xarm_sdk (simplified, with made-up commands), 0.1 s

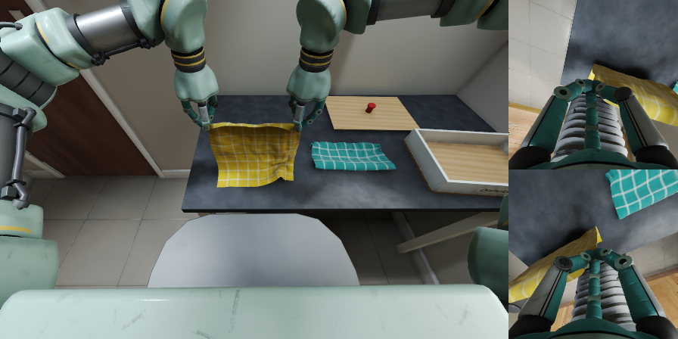R 482 -126 957, 3 -3 -100, -84 -54 -1, 1, tips 0 -4 147, 7 3 148, -10 8 148. L 482 124 958, 3 3 -100, 77 -64 1, 0, tips 0 4 147, 6 -4 148, -7 -8 148. Base. Camera 99 -1 1280, 58 -1 -81, -1 -100 0
right.set_servo_cartesian([481.6, -126.3, 956.9, -179.4, -2.3, -57.4])
right.set_gripper_position(3)
right.move_thumb(0.0, -4.2, 147.0)
right.move_index(7.1, 3.4, 148.2)
right.move_middle(-9.8, 8.3, 148.1)
left.set_servo_cartesian([482.1, 123.7, 957.6, 179.5, -2.4, 50.2])
left.set_gripper_position(0)
left.move_thumb(0.0, 4.4, 147.5)
left.move_index(6.2, -3.9, 147.7)
left.move_middle(-6.9, -8.0, 147.9)
base.move(0.0, 0.0, 0.0)

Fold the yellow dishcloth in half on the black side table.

right.set_servo_cartesian([524.0, -126.7, 919.6, -179.1, -2.4, -57.4])
right.set_gripper_position(53)
right.move_thumb(0.0, 10.2, 138.5)
right.move_index(-12.9, -7.4, 134.5)
right.move_middle(10.7, -5.8, 134.4)
left.set_servo_cartesian([524.5, 123.3, 920.2, 179.3, -2.7, 50.2])
left.set_gripper_position(65)
left.move_thumb(0.0, -11.8, 137.9)
left.move_index(-13.2, 7.1, 134.0)
left.move_middle(11.8, 6.7, 134.5)
base.move(0.0, 0.1, 0.0)
